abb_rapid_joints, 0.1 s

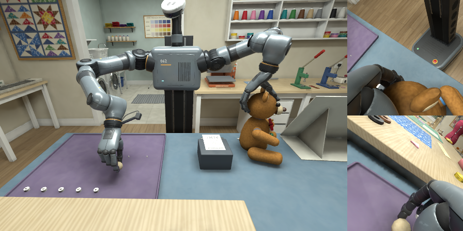R joints 65 63 -71 90 -125 49 -125, 647 -165 52, 6 5 -100, 100 1 6, 14, tips 17 24 123, 25 65 125, 6 45 64, -14 42 56. L joints -32 112 41 118 124 -84 -70, 413 379 219, 5 43 -90, 18 89 43, 96, tips 17 14 121, 29 -104 123, 6 -107 123, -17 -98 121. Torso joints 625. Base. Camera 1102 101 469, -90 -11 -42, -11 99 -2
T_ROB_R: MoveAbsJ [65.4,62.7,-71.4,89.9,-124.7,48.7,-125.4], vmax, fine, tool0;
T_ROB_R: g_MoveTo 14.1;
T_ROB_R: Set_thumb [16.5,24.2,123.4];
T_ROB_R: Set_index [25.1,65.0,124.9];
T_ROB_R: Set_middle [5.6,44.7,64.2];
T_ROB_R: Set_ring [-13.5,42.4,56.3];
T_ROB_L: MoveAbsJ [-32.4,112.4,40.7,117.6,124.0,-84.0,-69.9], vmax, fine, tool0;
T_ROB_L: g_MoveTo 96.0;
T_ROB_L: Set_thumb [17.1,14.1,121.2];
T_ROB_L: Set_index [28.9,-103.8,123.2];
T_ROB_L: Set_middle [5.6,-106.8,123.5];
T_ROB_L: Set_ring [-17.2,-97.7,121.0];
Set_torso [625.5];
Set_base [0.0,0.0,0.0];

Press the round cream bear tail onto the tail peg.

T_ROB_R: MoveAbsJ [63.9,62.6,-70.0,90.3,-126.6,50.4,-116.2], vmax, fine, tool0;
T_ROB_R: g_MoveTo 0.0;
T_ROB_R: Set_thumb [19.9,39.9,120.0];
T_ROB_R: Set_index [24.2,49.1,119.8];
T_ROB_R: Set_middle [5.6,44.7,64.1];
T_ROB_R: Set_ring [-13.4,42.4,56.2];
T_ROB_L: MoveAbsJ [-32.3,112.4,40.7,117.6,123.9,-84.0,-69.9], vmax, fine, tool0;
T_ROB_L: g_MoveTo 88.1;
T_ROB_L: Set_thumb [18.6,-32.9,122.1];
T_ROB_L: Set_index [24.9,-61.9,124.1];
T_ROB_L: Set_middle [5.6,-81.8,123.5];
T_ROB_L: Set_ring [-15.2,-89.8,121.8];
